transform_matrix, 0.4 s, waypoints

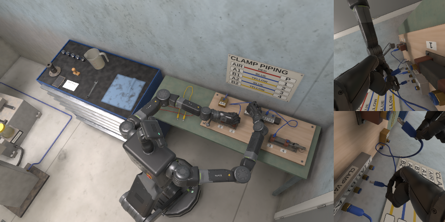R 728 -279 122, 94 8 -33, -7 100 3, 0, tips 16 41 106, 19 50 108, 7 45 63, -10 43 56, -22 42 51. L 585 -235 127, 90 -30 -33, 26 95 -16, 0, tips 17 -41 108, 19 -54 109, 6 -46 63, -10 -43 55, -22 -42 51. Base. Camera -91 -534 1594, 25 42 -87, 66 -73 -16
right matrix: -0.327 -0.074 0.942 0.728 0.003 0.997 0.079 -0.279 -0.945 0.029 -0.326 0.122; gripper: 0.000; thumb: 0.016 0.041 0.106; index: 0.019 0.050 0.108; middle: 0.007 0.045 0.063; ring: -0.010 0.043 0.056; little: -0.022 0.042 0.051
left matrix: -0.358 0.265 0.895 0.585 -0.056 0.951 -0.303 -0.235 -0.932 -0.159 -0.326 0.127; gripper: 0.000; thumb: 0.017 -0.041 0.108; index: 0.019 -0.054 0.109; middle: 0.006 -0.046 0.063; ring: -0.010 -0.043 0.055; little: -0.022 -0.042 0.051
base: 0.000 0.000 0.000

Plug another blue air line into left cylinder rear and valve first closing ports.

right thumb: 0.021 0.062 0.091; index: 0.025 0.030 0.091; middle: 0.007 0.046 0.063; ring: -0.010 0.044 0.055; little: -0.022 0.041 0.052
left matrix: -0.287 0.280 0.916 0.582 -0.046 0.951 -0.305 -0.232 -0.957 -0.130 -0.260 0.126; thumb: 0.021 -0.065 0.089; index: 0.024 -0.033 0.093; middle: 0.006 -0.045 0.062; ring: -0.011 -0.043 0.056; little: -0.021 -0.042 0.051
base: 0.000 0.000 -0.001
